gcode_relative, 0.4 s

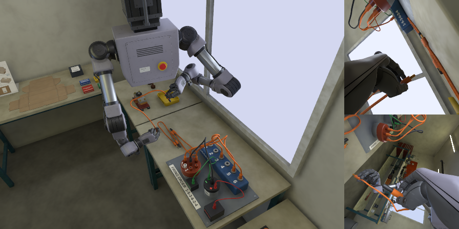R 67 -101 1157, 15 91 -39, -99 17 1, 9, tips 15 38 124, 22 63 125, 5 61 126, -12 43 56, -28 40 51. L 17 9 936, 80 -59 3, 58 78 -24, 8, tips 15 -34 124, 22 -59 125, 5 -56 125, -12 -42 57, -28 -40 51. Base. Camera -1092 175 1983, 75 -19 -64, -29 -95 -6

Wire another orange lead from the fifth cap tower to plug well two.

T1 G91 G1 X-51.2 Y5.6 Z-53.4 A2.4 B1.1 C2.3 S0.0
T1 M100 (thumb) -1.0 -3.3 3.1
T1 M100 (index) 0.0 2.9 1.9
T1 M100 (middle) 0.0 2.0 1.2
T2 G91 G1 X-55.2 Y13.6 Z10.6 A3.9 B3.0 C-1.4 S0.0
